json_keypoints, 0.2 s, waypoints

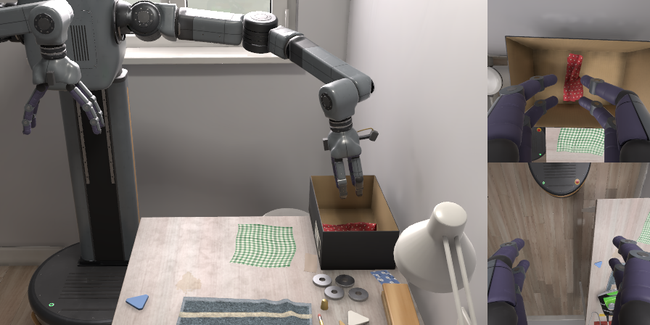R 529 75 1098, 0 0 -100, 0 100 0, 151, tips 22 -87 176, 22 87 176, -22 87 176, -22 -87 176. L 485 818 891, 0 18 -98, 100 1 0, 40, tips 22 30 176, 22 -30 176, -22 -29 176, -22 29 176. Camera 1992 522 1687, -90 0 -43, 1 100 -1
{"right": {"points": [529.2, 74.7, 1217.6, 529.2, -11.0, 1097.7, 529.1, 160.3, 1097.6], "thumb": [22.1, -87.4, 176.0], "index": [22.1, 87.2, 176.1], "middle": [-22.1, 87.2, 176.1], "ring": [-22.1, -87.2, 176.1]}, "left": {"points": [484.9, 796.6, 1008.9, 514.8, 818.2, 890.8, 454.9, 817.7, 890.8], "thumb": [22.1, 29.5, 176.0], "index": [22.1, -29.6, 176.2], "middle": [-22.1, -29.2, 175.8], "ring": [-22.1, 29.3, 175.9]}}

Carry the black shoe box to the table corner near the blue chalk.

{"right": {"points": [529.2, 74.3, 1217.8, 529.2, -11.4, 1097.8, 529.1, 159.9, 1097.8]}, "left": {"points": [379.7, 805.7, 1030.9, 407.9, 826.7, 912.4, 348.1, 826.6, 913.2], "thumb": [22.1, 29.6, 175.9], "index": [22.1, -29.8, 176.1], "ring": [-22.1, 29.2, 175.9]}}
